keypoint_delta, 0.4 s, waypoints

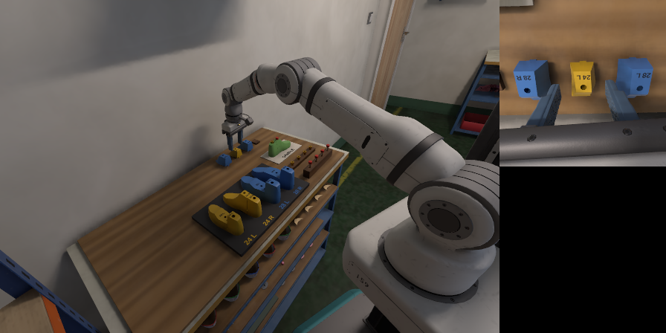R -104 509 882, -7 100 5, -60 0 -80, 55. Base. Camera 589, -5 58 81, 100 8 0

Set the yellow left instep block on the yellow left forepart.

R500538499499501501499501501 B500500500
